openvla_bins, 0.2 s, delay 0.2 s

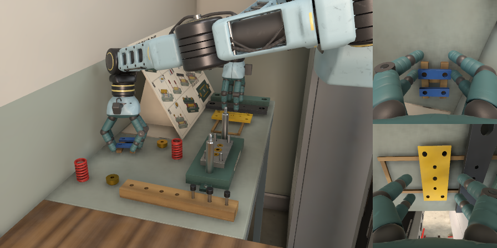R 147 -72 1131, 1 92 40, 30 -38 87, 69, tips 19 -43 132, 19 43 131, -19 42 131, -19 -43 131. L -162 57 945, 0 98 20, -100 -1 5, 36, tips 19 28 130, 19 -24 130, -19 -35 131, -19 35 131. Base. Camera 1273, -1 -92 -40

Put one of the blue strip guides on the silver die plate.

128 128 128 128 128 128 159 128 128 128 128 128 128 128 128 128 128 128 128 162 111 116 128 136 132 106 128 128 128 128 128 128 128 128 128 128 127 128 128 128 128
